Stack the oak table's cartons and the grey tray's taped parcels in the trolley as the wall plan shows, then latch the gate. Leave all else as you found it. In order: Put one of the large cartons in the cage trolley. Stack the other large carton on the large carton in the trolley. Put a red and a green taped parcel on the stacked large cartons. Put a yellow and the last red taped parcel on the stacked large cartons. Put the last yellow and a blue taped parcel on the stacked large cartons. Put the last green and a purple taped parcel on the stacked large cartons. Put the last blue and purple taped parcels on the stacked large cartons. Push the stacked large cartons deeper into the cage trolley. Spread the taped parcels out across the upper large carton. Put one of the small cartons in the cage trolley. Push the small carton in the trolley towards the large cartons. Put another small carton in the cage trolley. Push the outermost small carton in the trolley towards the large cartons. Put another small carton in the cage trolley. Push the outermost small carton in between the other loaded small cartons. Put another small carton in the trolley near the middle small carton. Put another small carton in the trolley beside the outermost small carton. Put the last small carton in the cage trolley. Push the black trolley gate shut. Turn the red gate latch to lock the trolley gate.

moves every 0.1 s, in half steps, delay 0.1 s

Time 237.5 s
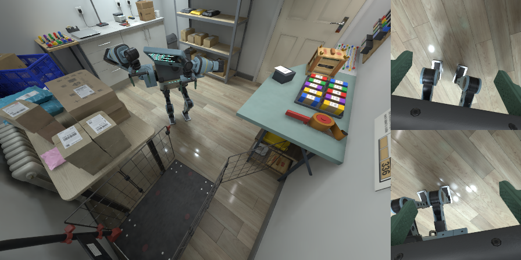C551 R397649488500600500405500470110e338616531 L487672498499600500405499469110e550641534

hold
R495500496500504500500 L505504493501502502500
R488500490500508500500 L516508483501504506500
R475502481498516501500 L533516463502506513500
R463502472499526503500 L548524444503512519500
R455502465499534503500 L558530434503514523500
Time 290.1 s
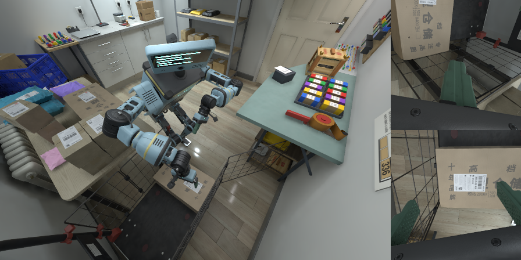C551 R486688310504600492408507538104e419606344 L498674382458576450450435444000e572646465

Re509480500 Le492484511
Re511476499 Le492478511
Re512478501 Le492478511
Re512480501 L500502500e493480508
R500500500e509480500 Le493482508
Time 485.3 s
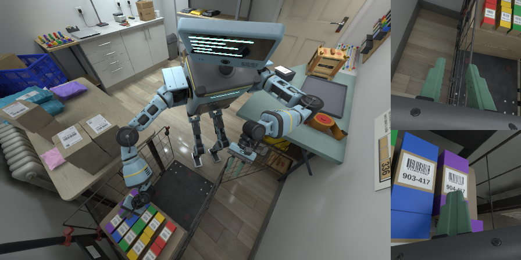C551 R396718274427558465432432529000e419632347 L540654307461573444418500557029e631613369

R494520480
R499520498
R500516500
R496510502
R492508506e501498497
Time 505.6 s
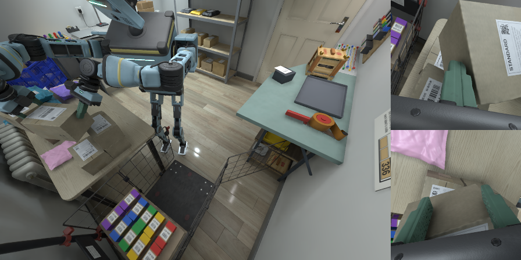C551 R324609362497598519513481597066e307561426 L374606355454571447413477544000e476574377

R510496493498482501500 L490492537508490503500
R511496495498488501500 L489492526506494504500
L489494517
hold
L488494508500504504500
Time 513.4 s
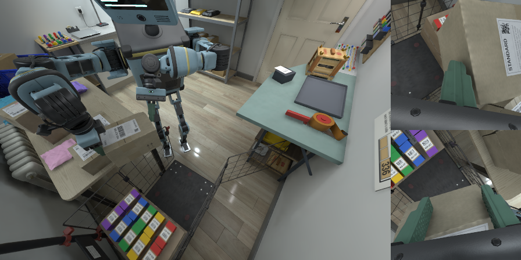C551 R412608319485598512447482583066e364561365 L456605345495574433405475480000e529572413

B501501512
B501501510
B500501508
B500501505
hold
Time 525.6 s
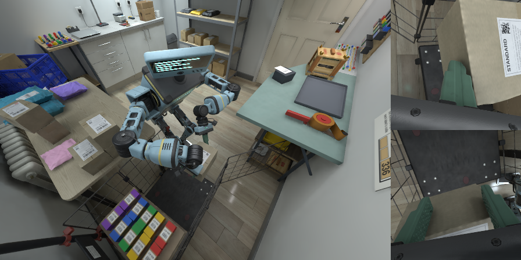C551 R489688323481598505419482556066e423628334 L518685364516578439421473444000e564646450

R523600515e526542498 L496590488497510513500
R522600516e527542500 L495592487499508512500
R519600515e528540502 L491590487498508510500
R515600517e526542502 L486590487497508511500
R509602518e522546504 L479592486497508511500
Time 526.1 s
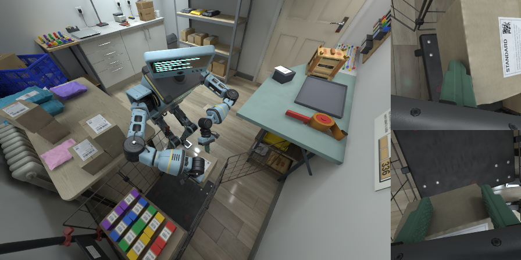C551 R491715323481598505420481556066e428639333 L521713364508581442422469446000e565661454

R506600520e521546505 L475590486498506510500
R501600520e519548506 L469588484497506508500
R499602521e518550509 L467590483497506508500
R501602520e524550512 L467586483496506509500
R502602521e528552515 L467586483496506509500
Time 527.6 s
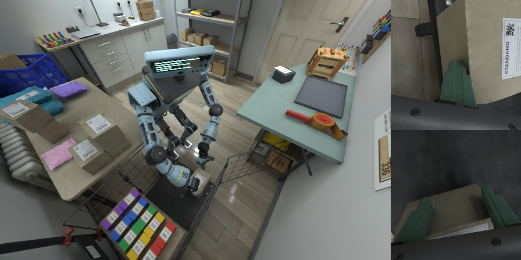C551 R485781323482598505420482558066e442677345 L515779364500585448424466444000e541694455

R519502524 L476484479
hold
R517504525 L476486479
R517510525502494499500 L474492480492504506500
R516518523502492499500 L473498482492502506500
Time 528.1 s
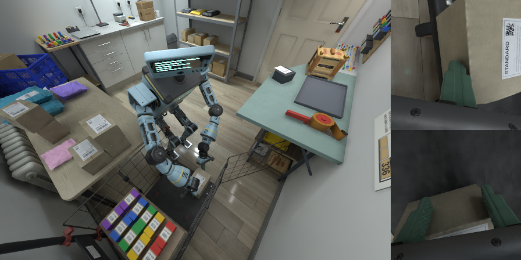C551 R485781323482598505420482558066e442677345 L515779364500585448424466444000e540694455

R518520522502490499500 L476502483
R517518520 L478502484493502504500
R514514520502492499500 L481500485493502504500
R511510517 L484498486
R510506515 L488496486
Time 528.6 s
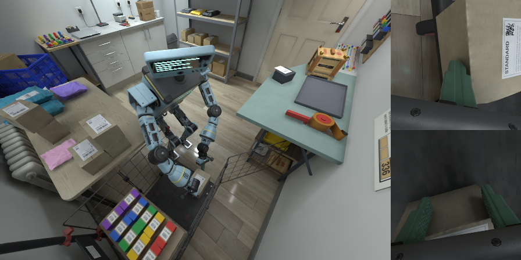C551 R486785323482598505418482555066e444680348 L514783365500585448426465443000e538696455

R506506512 L492500488
R503508505 L496502493
R497508499 L503504496
R493506495 L506506499
R490502489 L510506502
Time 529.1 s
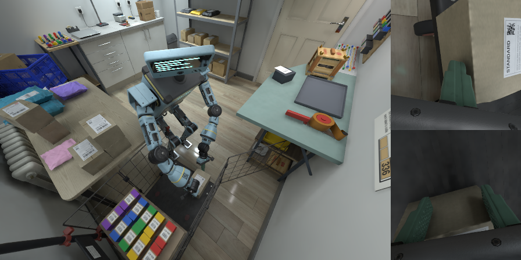C551 R485786322483598505418482554066e444681348 L515783365498584446426463445000e539696456

R493500490
hold
hold
hold
R499482498 L500482504
R501462497 L501462506
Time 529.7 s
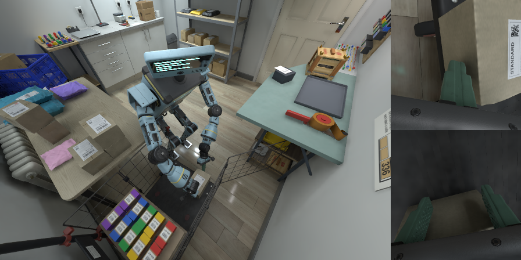C551 R484786321482598505417482553066e443680347 L516783366498584445425462445000e541696457

R504442498 L502442508
R507434505498500501503e477446469 L499428512
R524444526495502498500e491454478 L505422522
R543464550494502496500e509472491 L511424535
R559480567492502497500e528486502 L514426545
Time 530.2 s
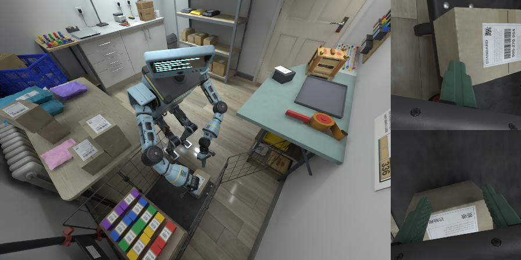C551 R486772323482598503417484554069e439670341 L516767369498584445425462445000e552691461

R568490575491502496503e540494509 L516428548
R571494581491500496500e548498516 L517428550
R567494583492500497500e552502523 L517428550
R563500584495502498500e555508528 L517430550
R563504587e558514533 L516430548
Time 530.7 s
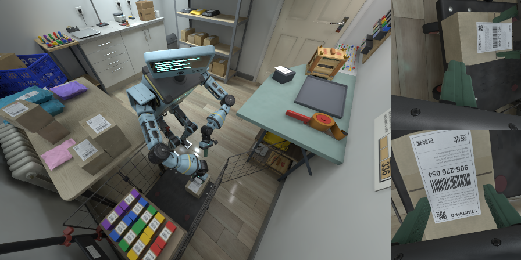C551 R504768344486599494417491556072e450669344 L520746382498584445425462445000e567682471

R558508587e559518540 L516430548
R555512582e554520544 L515434546
R541528562e543528545 L511450535
R525546536e531532543 L506470521
R507558510 L503486510
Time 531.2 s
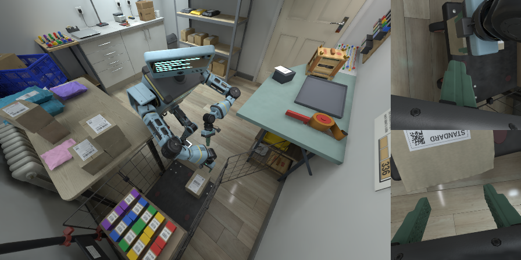C551 R519772366486599494418492556072e465674355 L524729395498583445426462445000e577673481

R494556492501498497500 L501496502
R477534476499492498500 L500496500
R465514466499486498500 L502492499
R457502464498478496500 L504486500
R448500459496470497500 L505480502
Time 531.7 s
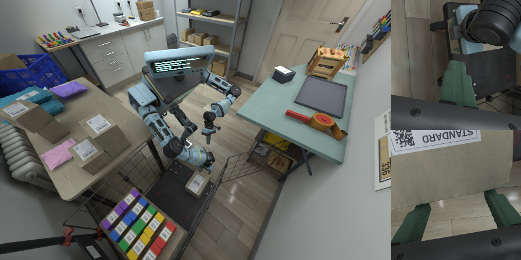C551 R516783363487599493415493552072e464681358 L525726396498584445426462445000e578671482

R448500450496468497500e457478459 L506476504
R451500444495470496500e458476463 L506476504
R459498438495476496500e459482469 L507474501
R467498431495484496500e463486476 L507472501
R475500425495494496500e470492482 L508474503
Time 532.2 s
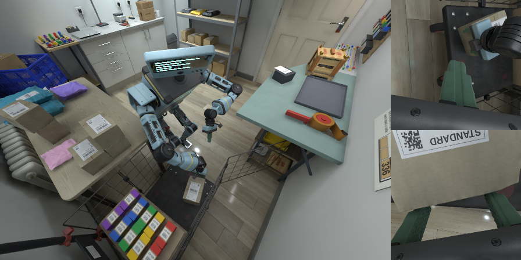C551 R503783350494599487404497527072e452676348 L526719397498584445426462445000e580667483

R484500425495504496500e478496489 L508474503
R490500424495514496500 L508474503
R497500423495520496500 L508472503
R497502423495526496500 L506474504
R498500422494532496500 L505474502
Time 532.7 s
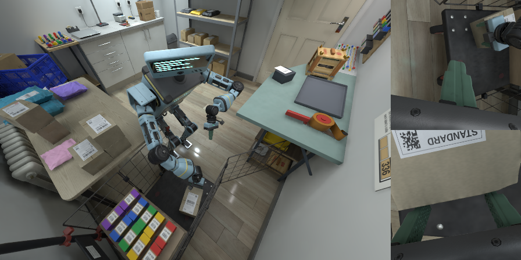C551 R499783330497599484406502533072e446675346 L529712397498584445426462445000e582663484

R494500427494532496500 L507476501
R490500437494526496500 L505480502
R491500455496518497500 L504486500
R493500474497508499500 L502494499
R495500487
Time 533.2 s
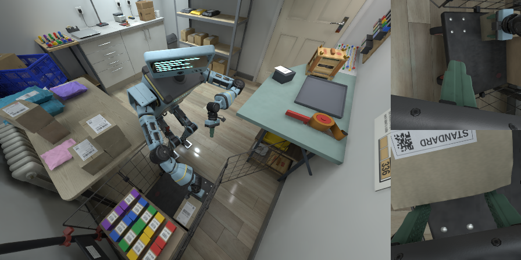C551 R498783312496598481417507555072e447679348 L530706398498584445426462445000e583659485

L500500500
hold
hold
R502488504
R504472507e493470481
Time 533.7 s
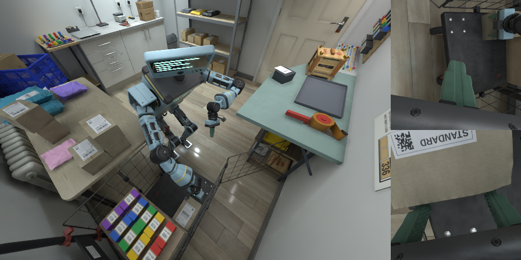C551 R497783311496598480417508556072e447679348 L530706398498584445426462445000e583659485

R508450512502502499500e488454472 L500496500
R508432516e479444468 L500490500
R504414516503502501500e471438465 L501478497500502500500
R499404516505504504500e471436470 L502466495502504499500
R497398515507504505500e471434474 L504454494503504501500
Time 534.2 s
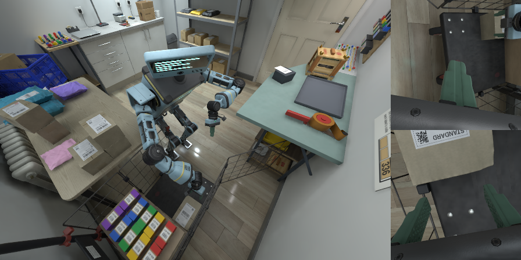C551 R498765314495598481418507557072e442666341 L530702397497584445425462446000e583657485

R495394516509504504500e468436478 L504444491501504502500
R494394514507506505500e469440482 L504442491500506500500
R494394514507506505500e473444487 L503442492501506502500
R494394514507506505500e475444490 L503442492501506502500
R494394514507506505500e478446493 L503440489501506502500
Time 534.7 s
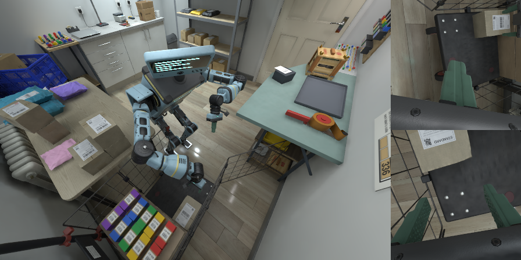C551 R496736318490599488421500561072e434649335 L531687395493584446423461449000e584648483

R494394514507506505500e478450496 L503442489503506501500
R494394514507506505500e479454498 L504442491
R492396515507504505500e482452500 L504442491500504500500
R494394514509504504500e483454502 L503444492501506502500
R493392513509506504500e490458503 L504442491501506502500
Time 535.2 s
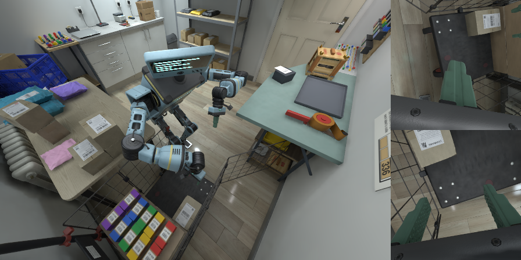C551 R494706323486599494424493565072e428635334 L532670393490585448421461453000e584639481

R491396514507506505500e491456505 L503444489501506502500
R494402514505506504500 L503446492500506500500
R496408513505504504500 L503448492500504500500
R496432509505504504500 L504462494
R497456504504502503500 L502476495502502499500
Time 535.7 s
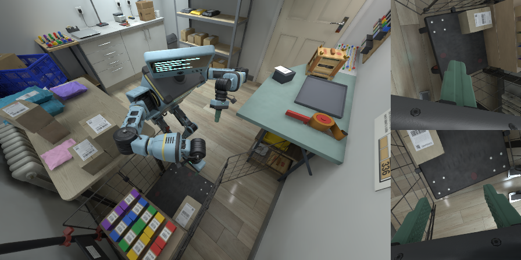C551 R492679326482598501428487568072e425624335 L533655390487585449419461456000e583631479

R499480503 L501490497
hold
R500500500
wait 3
R500502500
L500502500
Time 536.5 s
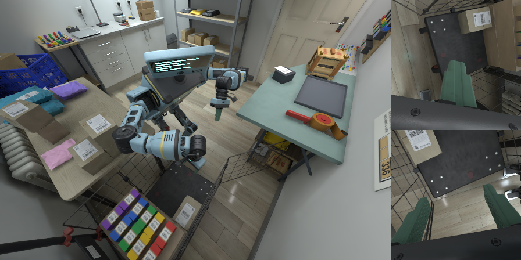C551 R492675327482598502428485568072e425622335 L533653390487585449419461457000e582630478

R500502500e501490502 Le500496504
Re504486503
Re501488502 Le501492506
Re501492502 Le499492507
Re501488502
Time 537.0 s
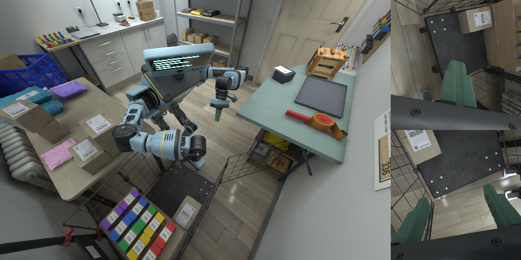C551 R492676327481598502428485568072e426620336 L533654390487585450419461457000e582629479

R500502500e502484504 Le499488507
Re502484504 L500504500501500502500e497488508
Re502480504 L500500500e498484510
Re502480504 Le497482508
Re502482504 Le497486508
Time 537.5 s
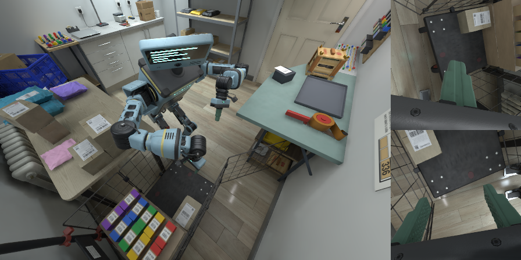C551 R492676327481598502428485568072e426615337 L533654390486585450419461457000e581625481

Re502478504 Le496482509
R500502500e505474504 Le496478509
Re505474504 Le496478509
R498502501e505476504 L500502500e495480507
Re505476504 Le495478507
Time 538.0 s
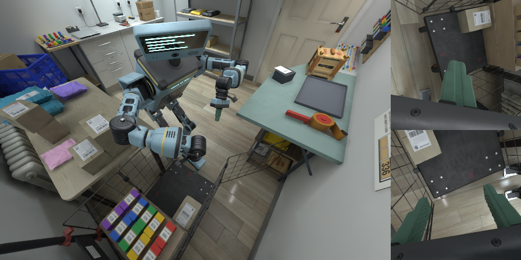C551 R492676327481598502428485568072e427609338 L533654390486585450419461457000e580619483

Re506476504 Le496478506
Re505480504 Le496482506
Re505480504 Le496482506
R500500500e505478504 Le496480506
Re506482504 Le496482505
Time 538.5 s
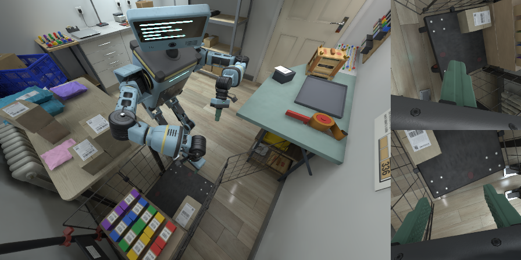C551 R492676327481598502428485568072e428603339 L533654390486585450419461457000e579614484

Re506482504 L498500501e496482505
Re507482505 Le496482505
Re505482506 Le494480505
Re508478507 Le494478505
R500500500e508478507 Le494478505
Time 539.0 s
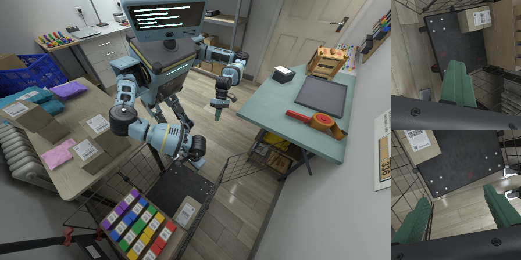C551 R492676327482598502428485568072e430598340 L533654390486585450419461457000e577608485

Re508482507 Le494478505
Re507482510 Le491478505
Re510478511 Le489474505
Re512478514 Le489472505
R498500501e511482512 L500500500e489476505
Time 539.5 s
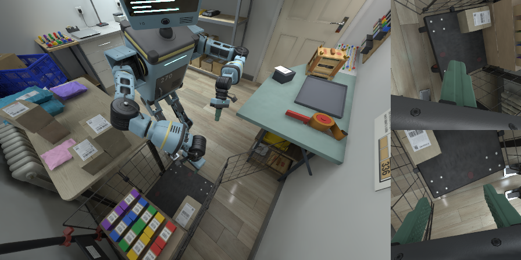C551 R492676327482598502428485568072e433592343 L533654390486585450419461457000e575602486

Re508486512 L500498500e491480505
Re506490508 Le493484504
R500498500e505490509 Le495488503
Re504492507 L500498500
hold
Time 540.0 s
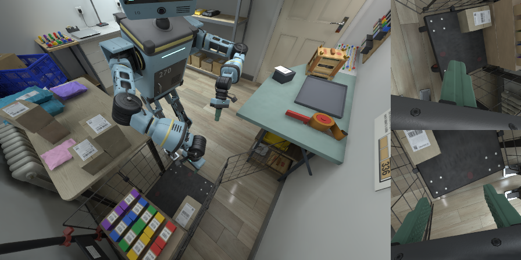C551 R492676327481598502428485568072e436589346 L533654390486585450419461456000e572597487

R500498500 L500498500
hold
hold
hold
R499482498503502501500 L500488491498502501500
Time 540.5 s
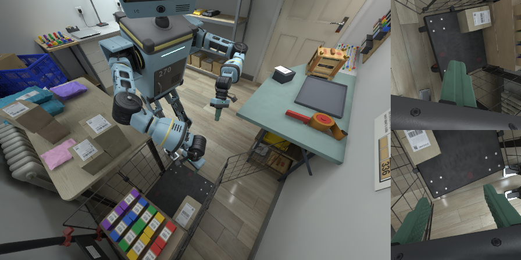C551 R492676327481598502428485568072e436588346 L533654390486585450419461456000e572596487

R500464496504504503500 L500476478
R497438490506506504500e497468499 L498458461500506500500
R495416487507506505497e493460499 L498444447503508501500
R494400485510508506500e497456499 L499430437501508502500
R494402488511508508500e503456501 L497432437501508502500
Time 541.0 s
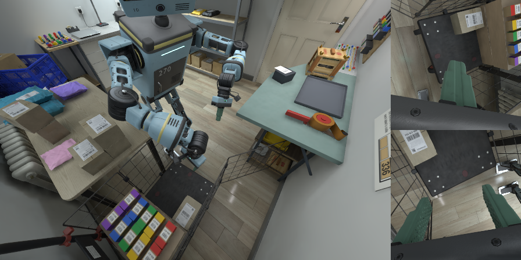C551 R491660325479597508432479570069e435582346 L533643380483585451417460460000e570591481

R497394486511508508500 L499426433501510502500
R495394487511508508500 L499428433501510502500
R494394488511510508500 L498428434501508502500
R493394486511510508497 L498428434501508502500
R495400487510508506500 L499432437501508502500
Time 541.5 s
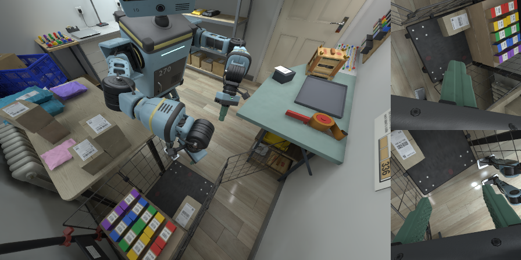C551 R489631321473594520440467573069e436571347 L532624362477585454415459467000e561583465

R496410488510506506500 L499438442500508500500
R497432490507506505500 L500452457500506500500
R497458495504504503500 L500470473
R499478498 L502486486500500500500
R500492500501500502500
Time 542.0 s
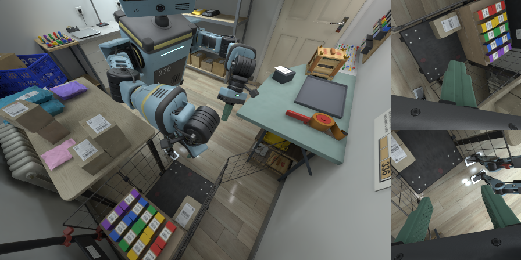C551 R488613319471592528445460573066e442566350 L532611351473586456414458472000e547575451

hold
hold
hold
hold
B497499495
B490498482
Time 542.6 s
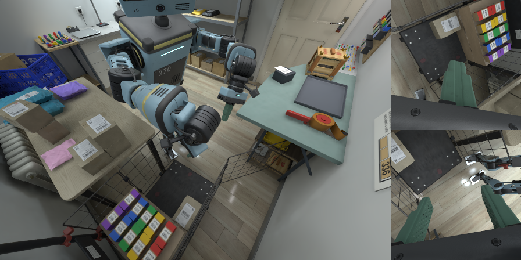C551 R488612319470591529445459573066e443566350 L532611350473586456414458472000e546575451

B480496464
B471494449
B466494441
B466494441
B470494448
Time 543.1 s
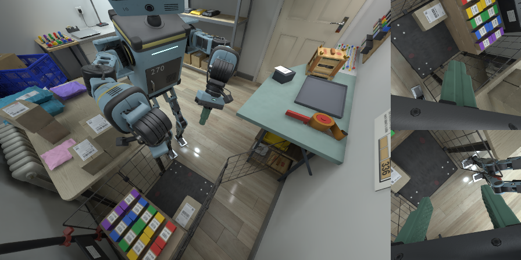C551 R454613320475591533457459580066e415566358 L502611345467586460410458484000e531575443

B478496462
B489498480
B497499493
B499497496
B496493492
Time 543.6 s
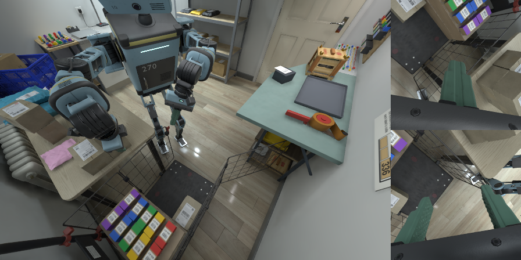C551 R426612327479591535467460585066e391565368 L476610345463586464409459495000e517575438

B492488486
B488484481
B485481476
B483478473
B480475469
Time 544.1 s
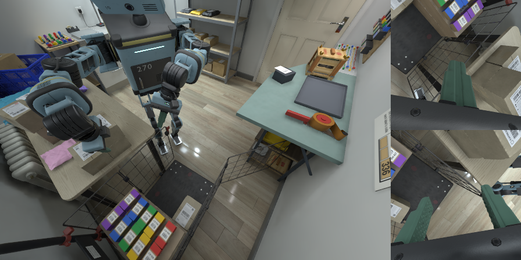C551 R408612327481591536472459587066e376566371 L460611343460586467409458501000e505575433

L498498501 B478472465
B477470462
B475468460
B473467458
B472466456
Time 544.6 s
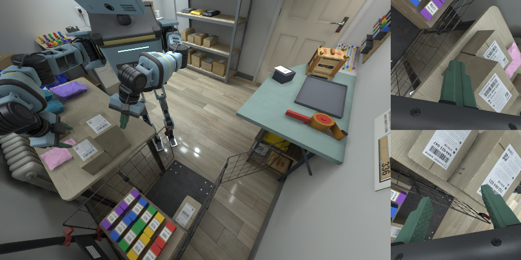C551 R366613334486591539484459590066e340566382 L419611342456586472410458513000e477575426

B472464454
B471464454
B471464453
B471464453
B471464454
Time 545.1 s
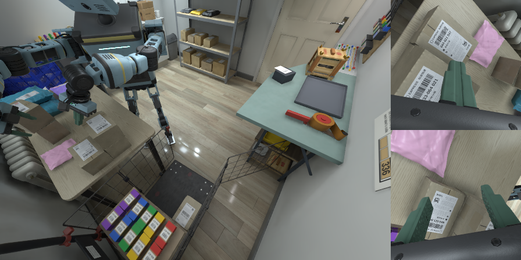C551 R314613351493591541500459591066e297566403 L368611350452586481414458529000e439575422

B472464456
B473466457
B474468459
B476470462
B478472464
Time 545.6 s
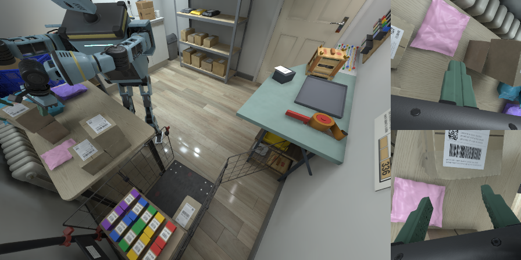C551 R267613376500591541515459590066e259566430 L320611366450586489420458543000e403575425

B480474467
B483477472
B485480476
B488484480
B491488484
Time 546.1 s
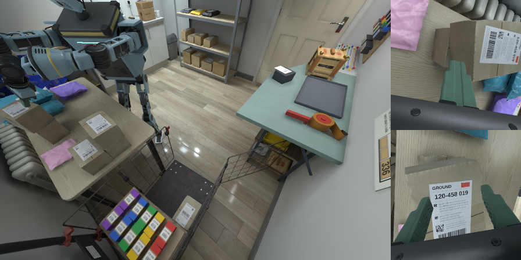C551 R237613398505591541526459588066e236566453 L289611382449586495425458552000e378575431

B493491488
B496495493
hold
hold
R500516496500504500500 L499518489500504500500
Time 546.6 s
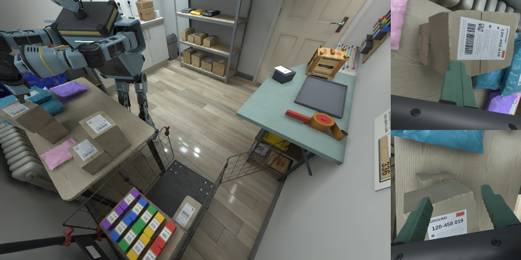C551 R228612406507591540529459587066e229566461 L279610388449586497427459555000e370575433

R495534498500508500500 L493534481500508500500
R491548500500508500500 L488548481502510499500
R493554499500508500500 L491554482500508500500
R499552498 L496554488
R501546497 L502546495
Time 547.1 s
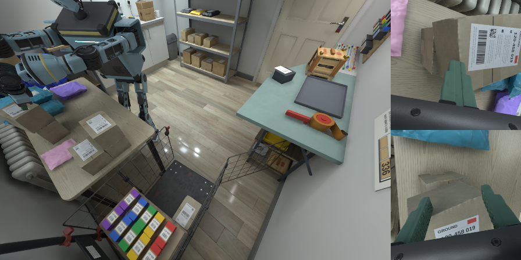C551 R228622405509591540534459585066e228571460 L278620384448586501431458559000e362579436

R500542500 L500542500
R501540502 L498540501
R506530499 L491528505
R511518495 L488516504
R514508493 L485508506
